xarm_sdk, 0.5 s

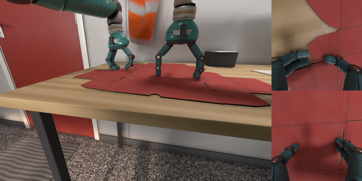R 566 -76 18, 1 0 -100, -17 -99 0, 101, tips 0 -59 145, 12 59 146, -12 59 146. L 683 136 3, -7 -14 -99, -39 -91 15, 38, tips 0 28 130, 12 -27 130, -12 -27 130. Base. Camera 176 12 95, 93 11 -35, 12 -99 0
right.set_servo_cartesian([565.5, -76.3, 18.2, 179.9, -0.5, -9.8])
right.set_gripper_position(679)
right.move_thumb(0.0, -59.0, 145.3)
right.move_index(11.5, 58.9, 146.2)
right.move_middle(-11.5, 58.9, 146.0)
left.set_servo_cartesian([682.8, 136.0, 3.2, 171.1, 0.8, -23.7])
left.set_gripper_position(257)
left.move_thumb(0.0, 28.3, 129.9)
left.move_index(11.5, -26.9, 130.2)
left.move_middle(-11.5, -26.8, 130.5)
base.move(0.0, 0.0, 0.0)

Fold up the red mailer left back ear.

right.set_servo_cartesian([565.5, -78.1, 7.2, 180.6, -0.2, -9.8])
right.set_gripper_position(661)
right.move_thumb(0.0, -59.4, 145.4)
right.move_index(11.5, 55.6, 147.8)
right.move_middle(-11.5, 55.8, 147.6)
left.set_servo_cartesian([682.3, 126.3, 0.9, 170.9, 0.9, -23.8])
left.set_gripper_position(255)
left.move_index(11.5, -26.4, 131.5)
left.move_middle(-11.5, -26.6, 130.4)
